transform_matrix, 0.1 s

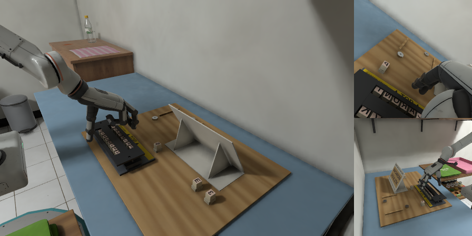R 481 -137 87, 2 1 -100, 100 -1 2, 136, tips 22 -15 176, 33 147 178, 9 146 178, -14 57 94, -31 56 84. Base. Camera 295 -808 511, 51 71 -49, 82 -58 0
matrix: 0.012 1.000 0.018 0.481 1.000 -0.012 0.005 -0.137 0.005 0.018 -1.000 0.087; gripper: 0.136; thumb: 0.022 -0.015 0.176; index: 0.033 0.147 0.178; middle: 0.009 0.146 0.178; ring: -0.014 0.057 0.094; little: -0.031 0.056 0.084
base: 0.000 0.000 0.000

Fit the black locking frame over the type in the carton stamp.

matrix: 0.010 1.000 0.019 0.481 1.000 -0.010 0.007 -0.138 0.007 0.019 -1.000 0.085; thumb: 0.021 -0.013 0.177; index: 0.033 0.145 0.179; middle: 0.009 0.142 0.178; little: -0.030 0.055 0.084
